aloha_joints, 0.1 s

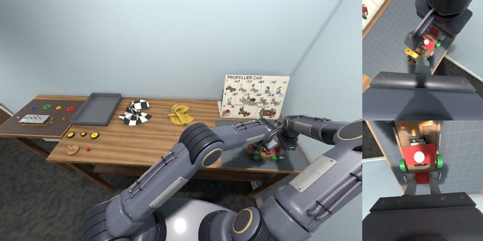R joints 37 38 6 83 -43 49 -95, 459 -536 61, -1 -22 -98, 100 -3 0, 32. L joints -58 78 -4 48 -7 39 -2, 437 -402 136, 25 -47 -85, -88 -48 0, 0. Torso joints 498. Base. Camera 51 0 728, 66 3 -75, 5 -100 0
[-1.016, 1.363, -0.062, 0.842, -0.120, 0.676, -0.026, 0.00, 0.645, 0.661, 0.102, 1.442, -0.750, 0.853, -1.663, 0.29, 0.498, 0.000, 0.000, 0.000]

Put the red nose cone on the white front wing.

[-1.016, 1.363, -0.062, 0.842, -0.120, 0.676, -0.026, 0.00, 0.645, 0.662, 0.101, 1.441, -0.749, 0.854, -1.663, 0.43, 0.498, 0.000, 0.000, 0.000]
